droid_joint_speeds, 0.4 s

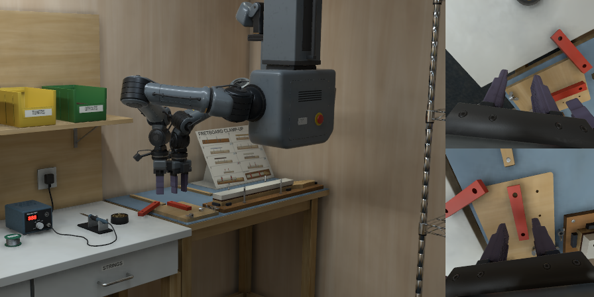R joints 94 -18 -121 63 -62 18 -5, 474 122 990, 0 0 -100, -1 -100 0, 42. L joints 105 53 -123 119 -67 -2 22, 404 282 1025, 1 0 -100, 77 -64 1, 42. Torso joints 779. Base. Camera -1492 1838 1588, 70 -70 -16, -71 -71 1

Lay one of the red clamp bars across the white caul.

[-0.02, 0.00, -0.01, -0.01, 0.01, -0.01, 0.00, 0.56, 0.00, 0.00, 0.00, 0.00, 0.00, 0.00, 0.00, 0.56, 0.000, 0.000, 0.000, 0.000]
